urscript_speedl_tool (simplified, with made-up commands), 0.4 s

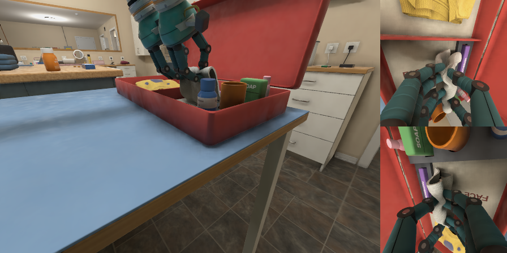R 19 36 396, 36 85 38, -69 52 -51, 3, tips 0 -16 145, 12 4 146, -12 4 147. L -29 38 448, 45 86 25, 66 -50 55, 0, tips 0 14 145, 12 -5 145, -12 -3 145. Base. Head 0 24. Camera 130, 0 41 91, 100 0 0

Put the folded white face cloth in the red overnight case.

right: speedl(in_tool([0.002, 0.056, 0.009, -0.19, 0.00, 0.01]), a=5)
right: rq_move(255)
right: set_thumb([0.000, 0.000, 0.000])
right: set_index([0.000, 0.000, 0.000])
right: set_middle([0.000, 0.000, 0.000])
left: speedl(in_tool([0.002, -0.055, 0.011, 0.18, 0.00, 0.00]), a=5)
left: rq_move(255)
left: set_thumb([0.000, 0.000, 0.000])
left: set_index([0.000, 0.003, 0.001])
left: set_middle([0.000, 0.000, 0.000])
set_base([0.000, 0.000, 0.000])
set_head([0.00, 0.00])
